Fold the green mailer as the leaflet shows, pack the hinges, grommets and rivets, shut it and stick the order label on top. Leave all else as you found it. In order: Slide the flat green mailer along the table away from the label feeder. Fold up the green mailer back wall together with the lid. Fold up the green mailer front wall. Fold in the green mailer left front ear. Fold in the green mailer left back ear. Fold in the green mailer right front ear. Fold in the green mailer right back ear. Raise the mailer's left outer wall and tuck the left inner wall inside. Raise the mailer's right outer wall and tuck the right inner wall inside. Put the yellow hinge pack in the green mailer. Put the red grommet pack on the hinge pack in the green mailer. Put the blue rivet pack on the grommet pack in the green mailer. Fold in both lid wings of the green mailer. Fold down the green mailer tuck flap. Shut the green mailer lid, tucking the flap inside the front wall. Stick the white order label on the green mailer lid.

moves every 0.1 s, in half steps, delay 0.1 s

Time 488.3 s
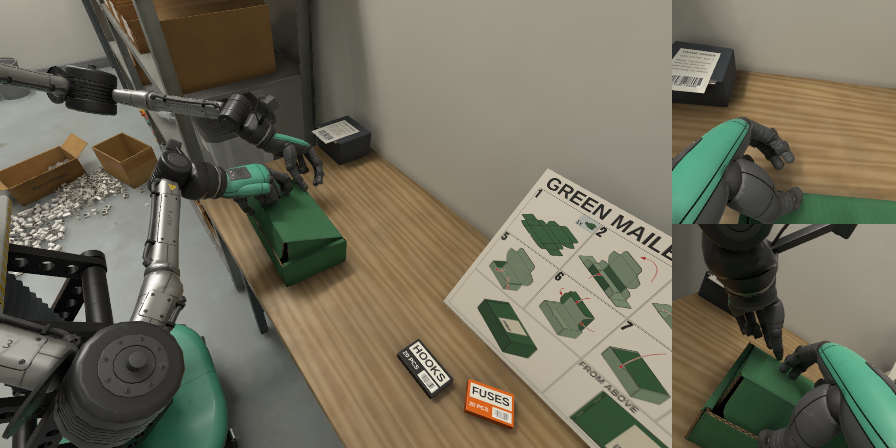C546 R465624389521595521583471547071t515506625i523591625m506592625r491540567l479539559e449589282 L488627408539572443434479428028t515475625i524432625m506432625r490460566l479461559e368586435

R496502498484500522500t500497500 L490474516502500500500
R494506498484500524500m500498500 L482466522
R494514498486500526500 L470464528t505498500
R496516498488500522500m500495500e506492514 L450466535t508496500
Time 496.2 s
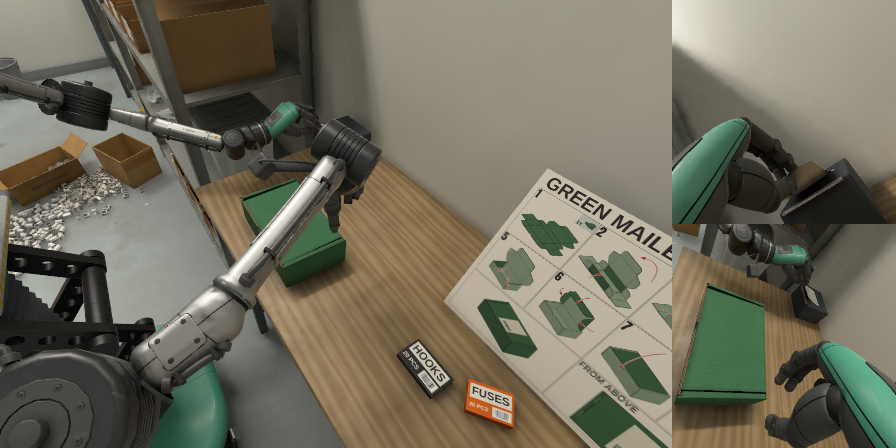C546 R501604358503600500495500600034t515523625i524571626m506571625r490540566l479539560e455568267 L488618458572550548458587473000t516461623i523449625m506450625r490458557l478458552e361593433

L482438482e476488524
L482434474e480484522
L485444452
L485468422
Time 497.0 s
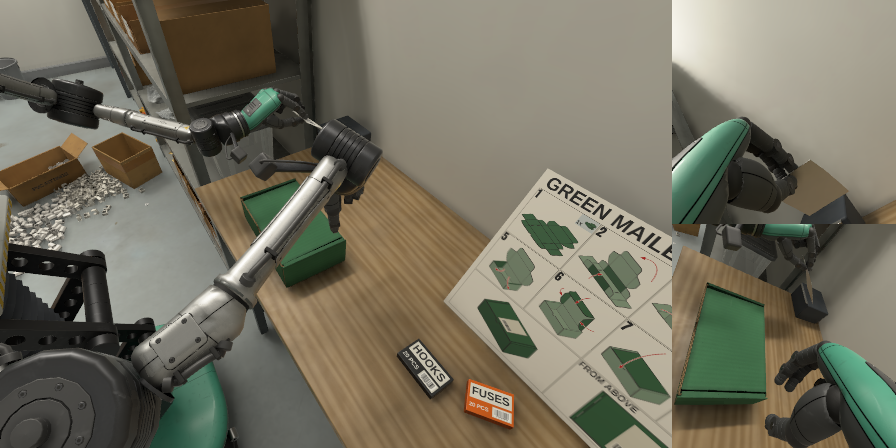C546 R501604358503600500495500600034t515523625i524571626m506571625r490540566l479539560e455568267 L481601434573550547458586473000t515461623i523449625m506450625r490458556l478458551e355595434

L489504386e520528460
L489504386500502500500
L489506386500502500500
L489504386500502500500
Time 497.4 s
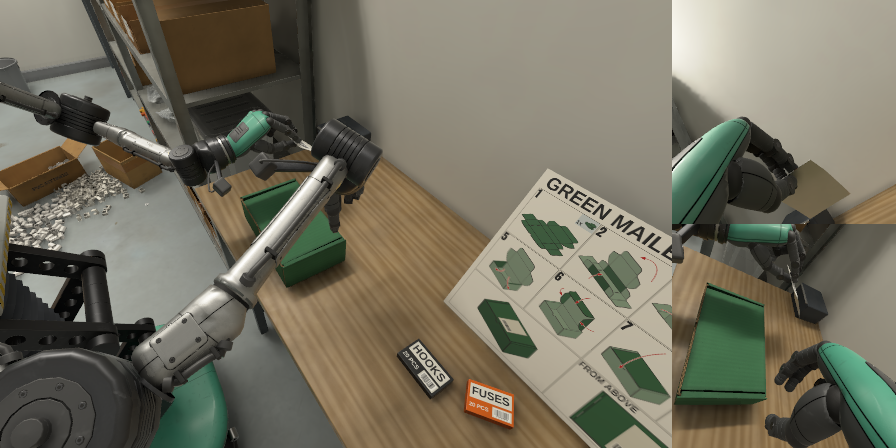C546 R501604358503600500495500600034t515523625i524571626m506571625r490540566l479539560e455568267 L479602410573550546458587473000t515461623i523449625m506450625r490458556l478458551e359600426

L489504388500502500500e527520448
L489504392500502500500
L491504404500502500500
L491502420500502500500
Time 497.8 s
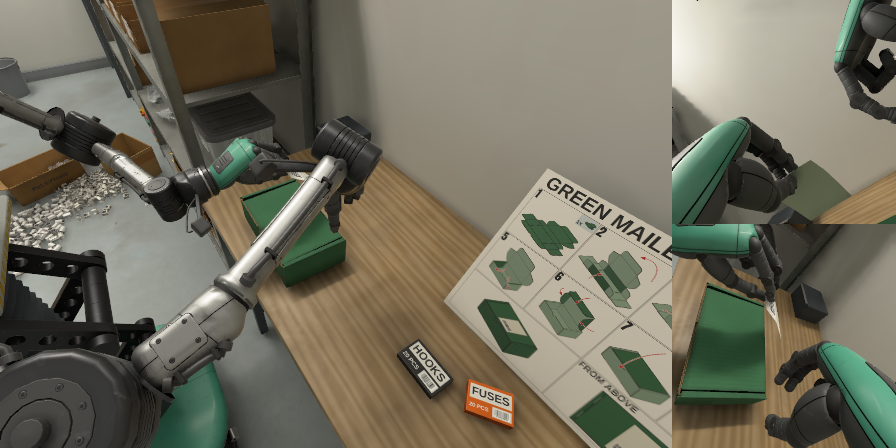C546 R501604358503600500495500600034t515523625i524571626m506571625r490540566l479539560e455568267 L476603386574550545458587474000t515461623i523449625m506450625r490458556l478458551e364605415

L493502446
hold
L500500496
hold
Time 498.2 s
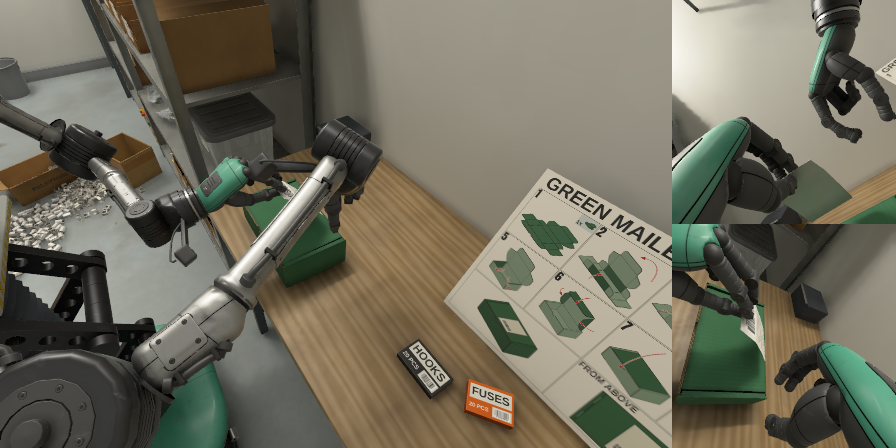C546 R501604358503600500495500600034t515523625i524571626m506571625r490540566l479539560e455568267 L474604374574550545457587474000t515461623i523449625m506450625r490458556l478458551e366607407

hold
L506514504500504500500
L512530506500508500500
L510532506
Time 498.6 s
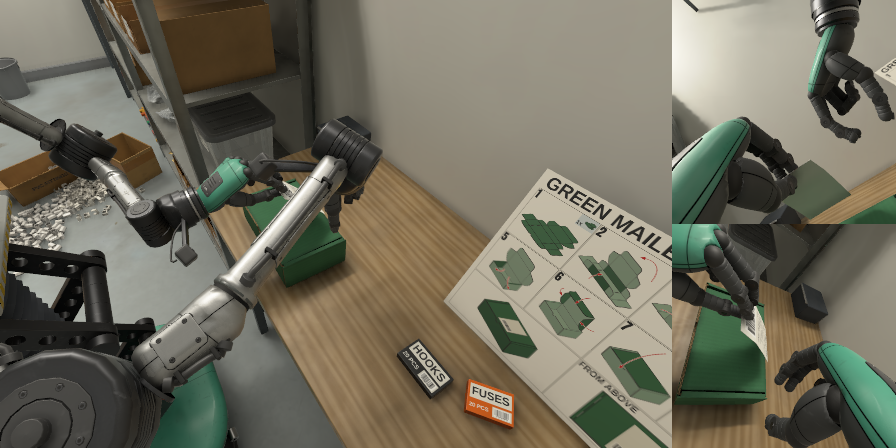C546 R501604358503600500495500600034t515523625i524571626m506571625r490540566l479539560e455568267 L476606375575550543457587475000t515461623i523449625m506450625r490458556l478458551e366607408

R498502504 L504522504
R484512524 L500518500
R469522550 L496520498e500500502
R457532570 L490522494
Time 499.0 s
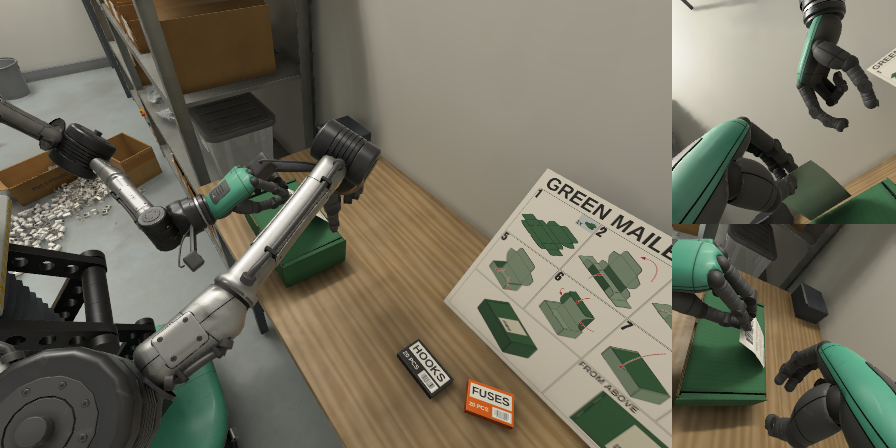C546 R499606361503600500495500600034t515523625i524571626m506571625r490540566l479539560e456569269 L477611375576550542456587476000t515461623i523449625m506450625r490458556l478458551e365608408

R451536579 L484522494
R451536575 L482522492
R459532566 L484524492
R469530548 L486526492
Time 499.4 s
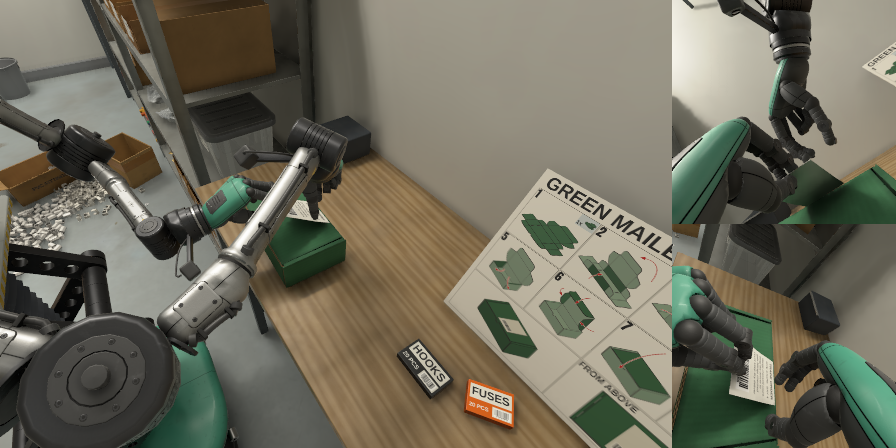C546 R491612375503600499495501600034t515523625i524571626m506571625r490540566l479539560e456573277 L474615374576550542456587476000t515461623i523449625m506450625r490458556l478458551e364608408

R480530532e498508518 L488526492
R488530518 L488526492
R496528508 L490526494
R498530504 L492528494
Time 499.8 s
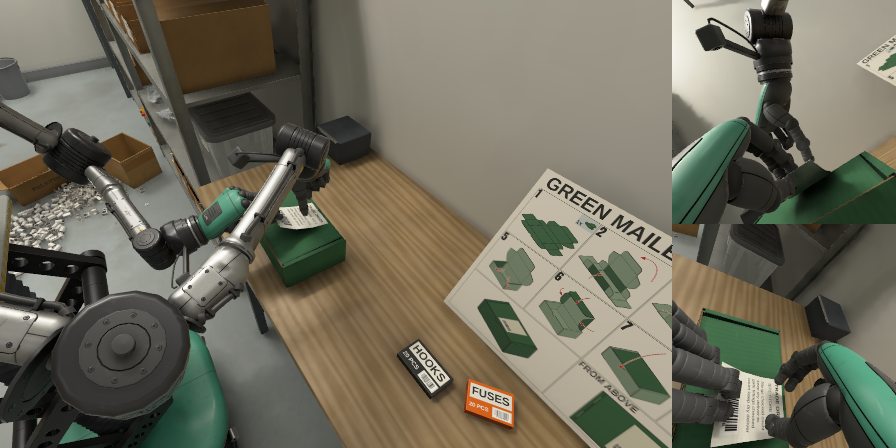C546 R486619383503600499495501600034t515523625i524571626m506571625r490540566l479539560e456575282 L471621373576550542456587476000t515461623i523449625m506450625r490458556l478458551e362610406

R498530500 L494526496
R498530500 L496518498
R500526500
R500516500
